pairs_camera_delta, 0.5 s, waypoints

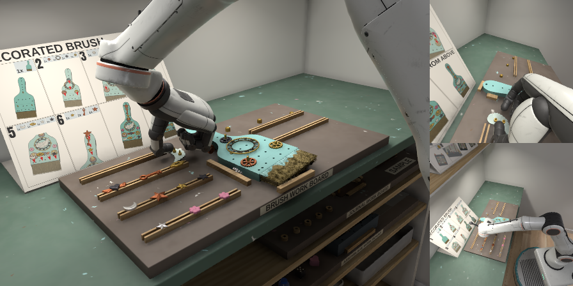R -80 16 884, -14 75 65, 85 -25 47, 14, tips 24 41 155, 24 91 157, 9 62 105, -14 57 94, -30 56 84. Base. Camera 1205, -4 -91 -41

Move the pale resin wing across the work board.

position x=+0 y=+8 z=+5 rotation rx=+0.3 ry=-0.2 rz=-0.4 thumb thumb_x=+0 thumb_y=+0 thumb_z=+0 index index_x=+0 index_y=+0 index_z=+0 middle middle_x=+0 middle_y=+0 middle_z=+0 ring ring_x=+0 ring_y=+0 ring_z=+0 little little_x=+0 little_y=+0 little_z=+0
